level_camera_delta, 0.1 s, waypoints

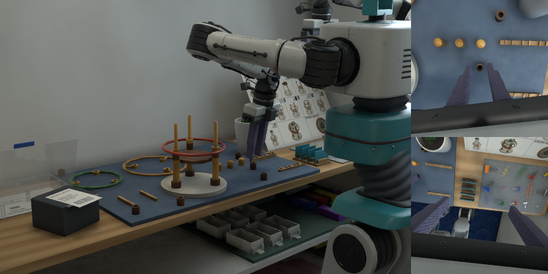R 379 248 1894, 0 100 0, 78 0 63, 128. L 154 486 1709, -13 99 11, 66 0 75, 32. Base. Camera 552, 0 25 97, 100 0 0

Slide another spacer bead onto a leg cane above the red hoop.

R500500500 L500502500500500500500 B500500500
